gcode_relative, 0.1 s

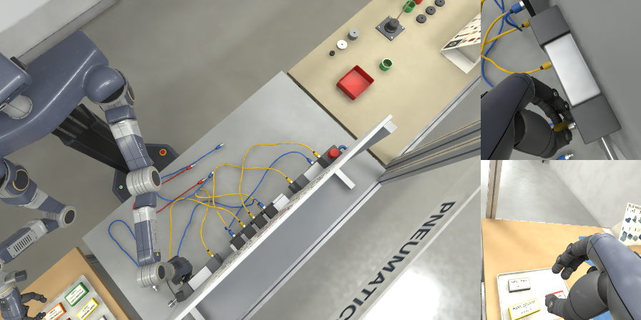R 408 -455 1102, 33 8 -94, 77 -60 22, 28, tips 15 25 124, 24 68 125, 6 68 125, -10 40 66, -21 39 60. L 662 -61 1032, 27 -48 -84, 0 -87 50, 8, tips 12 -34 124, 25 -56 125, 5 -59 125, -10 -43 56, -22 -41 51. Base. Camera 676 224 2173, -17 16 -97, 68 74 0

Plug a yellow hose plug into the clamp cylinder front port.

T1 G91 G1 X0.4 Y-0.1 Z-0.2 A0.0 B0.0 C0.0 S28.1
T2 G91 G1 X-2.6 Y-0.2 Z-2.1 A0.0 B0.0 C0.0 S0.0
T2 M100 (thumb) -3.9 12.0 3.0
T2 M100 (index) 2.0 -6.1 2.0
T2 M100 (middle) 0.0 -7.0 2.0
